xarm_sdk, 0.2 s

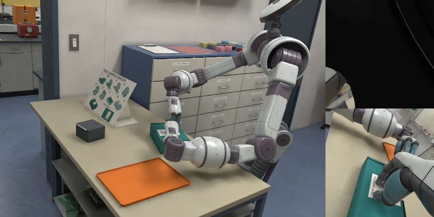R 550 251 96, -1 1 -100, -10 99 1, 18, tips 23 39 153, 30 77 155, 6 77 155. L 575 378 107, 17 -78 -61, -12 59 -79, 5, tips 21 -40 153, 24 -76 155, 9 -54 93. Base. Camera 578 1827 759, 3 -94 -33, -99 -6 9
right.set_servo_cartesian([549.6, 250.9, 95.7, 179.6, -0.3, -174.1])
right.set_gripper_position(127)
right.move_thumb(23.3, 39.0, 153.1)
right.move_index(30.2, 76.9, 154.9)
right.move_middle(5.7, 77.5, 154.8)
left.set_servo_cartesian([575.4, 377.8, 106.6, -127.4, 0.3, -167.9])
left.set_gripper_position(35)
left.move_thumb(20.9, -39.9, 153.1)
left.move_index(23.8, -76.5, 154.7)
left.move_middle(8.9, -53.9, 93.0)
base.move(0.0, 0.0, 0.0)

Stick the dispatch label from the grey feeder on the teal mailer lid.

right.set_servo_cartesian([570.0, 257.9, 90.2, 179.5, -0.1, -174.2])
right.set_gripper_position(130)
right.move_thumb(21.2, 39.0, 153.1)
right.move_index(30.2, 77.2, 155.0)
right.move_middle(5.7, 77.7, 154.9)
left.set_servo_cartesian([576.6, 378.6, 105.3, -127.4, 0.2, -167.9])
left.set_gripper_position(37)
left.move_thumb(21.0, -39.7, 152.4)
left.move_index(23.6, -75.9, 154.8)
left.move_middle(8.9, -54.0, 92.2)
